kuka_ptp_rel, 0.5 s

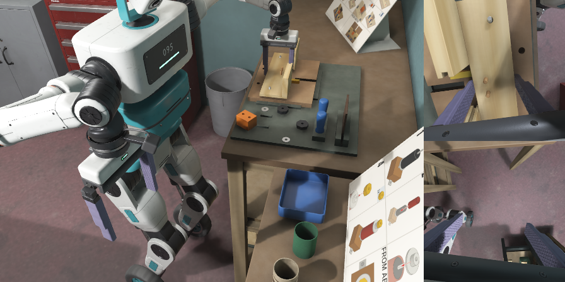R joints -4 106 26 105 -69 107 -158, 346 -448 1101, 0 0 -100, 0 -100 0, 128. L joints 104 99 -105 122 87 -90 126, 306 447 905, 0 0 -100, -98 -21 0, 79. Torso joints 352. Base. Camera 775 -795 1707, -41 64 -65, 87 48 -7

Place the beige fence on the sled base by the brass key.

R: PTP_REL {A1 -0.10, A2 0.14, A3 0.04, A4 -0.01, A5 0.09, A6 -0.08, A7 0.04}
L: PTP_REL {A1 -1.25, A2 -0.06, A3 -1.13, A4 -0.53, A5 -0.72, A6 2.18, A7 -0.43}
L: GRIP(93.5)
